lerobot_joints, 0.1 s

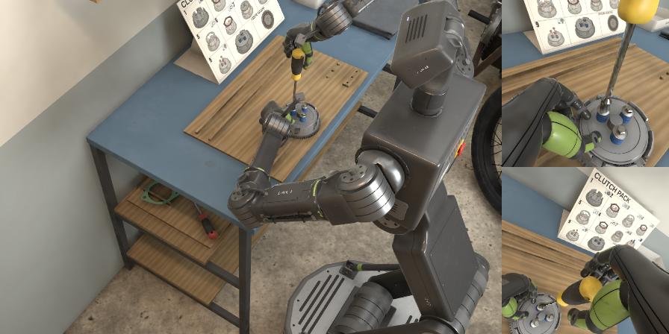R joints 127 50 -123 129 67 -75 98, 440 -210 273, 0 -1 -100, 96 -29 1, 49, tips 15 15 124, 21 79 126, 3 78 125, -12 79 121, -28 81 109. L joints 52 11 -84 85 -147 35 -101, 441 -182 56, -21 -62 -76, -94 33 -1, 10, tips 19 -28 124, 17 -63 125, 7 -44 73, -10 -41 65, -21 -39 59. Torso joints 466. Base. Camera -167 980 1434, 34 -53 -78, -84 -55 1
{"right_j1.pos": 127.2, "right_j2.pos": 49.7, "right_j3.pos": -123.4, "right_j4.pos": 129.2, "right_j5.pos": 67.5, "right_j6.pos": -75.4, "right_j7.pos": 97.8, "right_grip.pos": 51, "right_thumb_x.pos": 15.2, "right_thumb_y.pos": 15.0, "right_thumb_z.pos": 124.5, "right_index_x.pos": 20.6, "right_index_y.pos": 78.7, "right_index_z.pos": 125.8, "right_middle_x.pos": 3.5, "right_middle_y.pos": 78.4, "right_middle_z.pos": 125.1, "right_ring_x.pos": -12.3, "right_ring_y.pos": 78.5, "right_ring_z.pos": 121.4, "right_little_x.pos": -27.6, "right_little_y.pos": 80.5, "right_little_z.pos": 109.5, "left_j1.pos": 51.8, "left_j2.pos": 10.6, "left_j3.pos": -83.7, "left_j4.pos": 84.7, "left_j5.pos": -146.5, "left_j6.pos": 34.6, "left_j7.pos": -101.1, "left_grip.pos": 11, "left_thumb_x.pos": 18.8, "left_thumb_y.pos": -27.9, "left_thumb_z.pos": 124.3, "left_index_x.pos": 16.9, "left_index_y.pos": -62.9, "left_index_z.pos": 124.5, "left_middle_x.pos": 6.6, "left_middle_y.pos": -43.7, "left_middle_z.pos": 72.5, "left_ring_x.pos": -9.5, "left_ring_y.pos": -40.7, "left_ring_z.pos": 65.1, "left_little_x.pos": -21.2, "left_little_y.pos": -39.5, "left_little_z.pos": 58.6, "t1.pos": 466.0, "forward.pos": 0.0, "left.pos": 0.0, "turn_left.pos": 0.0}

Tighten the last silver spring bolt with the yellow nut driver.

{"right_j1.pos": 128.7, "right_j2.pos": 59.2, "right_j3.pos": -125.2, "right_j4.pos": 128.7, "right_j5.pos": 69.1, "right_j6.pos": -59.3, "right_j7.pos": 67.4, "right_grip.pos": 51, "right_thumb_x.pos": 14.9, "right_thumb_y.pos": 14.8, "right_thumb_z.pos": 124.5, "right_index_x.pos": 21.1, "right_index_y.pos": 79.0, "right_index_z.pos": 125.8, "right_middle_x.pos": 3.5, "right_middle_y.pos": 78.7, "right_middle_z.pos": 125.1, "right_ring_x.pos": -12.3, "right_ring_y.pos": 78.0, "right_ring_z.pos": 121.3, "right_little_x.pos": -27.8, "right_little_y.pos": 79.9, "right_little_z.pos": 109.3, "left_j1.pos": 51.6, "left_j2.pos": 10.4, "left_j3.pos": -84.1, "left_j4.pos": 84.0, "left_j5.pos": -146.3, "left_j6.pos": 34.9, "left_j7.pos": -101.3, "left_grip.pos": 14, "left_thumb_x.pos": 15.6, "left_thumb_y.pos": -27.1, "left_thumb_z.pos": 124.4, "left_index_x.pos": 15.5, "left_index_y.pos": -66.3, "left_index_z.pos": 125.5, "left_middle_x.pos": 6.6, "left_middle_y.pos": -43.7, "left_middle_z.pos": 72.3, "left_ring_x.pos": -9.6, "left_ring_y.pos": -40.8, "left_ring_z.pos": 64.3, "left_little_x.pos": -21.3, "left_little_y.pos": -39.4, "left_little_z.pos": 58.3, "t1.pos": 464.2, "forward.pos": -0.1, "left.pos": -0.1, "turn_left.pos": 0.0}
